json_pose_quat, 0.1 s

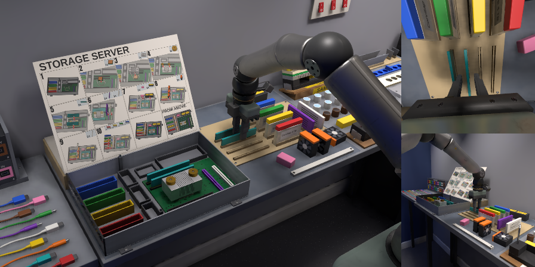R 653 54 36, 0 0 -100, -100 0 0, 28. Camera -227 790 825, 68 -46 -57, -53 -85 4
{"arm": {"position": [0.653, 0.054, 0.036], "rotation": [0.001, -0.707, 0.707, -0.001], "gripper": 0.028}}

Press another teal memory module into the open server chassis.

{"arm": {"position": [0.654, 0.054, 0.031]}}
